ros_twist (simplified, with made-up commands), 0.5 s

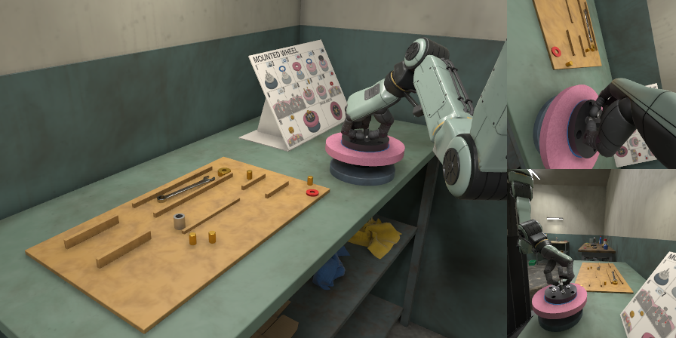R 600 -280 104, 27 -41 -87, 74 66 -9, 1, tips 22 40 129, 25 68 131, 8 53 84, -13 49 75. Base. Camera -116 556 493, 75 -52 -41, -57 -82 0

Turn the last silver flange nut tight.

twist: {linear: {x: -0.001, y: 0.007, z: -0.002}, angular: {x: 0.00, y: 0.01, z: 1.52}}
gripper: {position: 0.008}
thumb: {thumb_x: -0.001, thumb_y: -0.010, thumb_z: 0.001}
index: {index_x: -0.002, index_y: 0.011, index_z: 0.000}
middle: {middle_x: 0.000, middle_y: 0.000, middle_z: 0.000}
ring: {ring_x: 0.000, ring_y: 0.000, ring_z: 0.000}
cmd_vel: {linear: {x: 0.000, y: 0.000}, angular: {z: 0.000}}
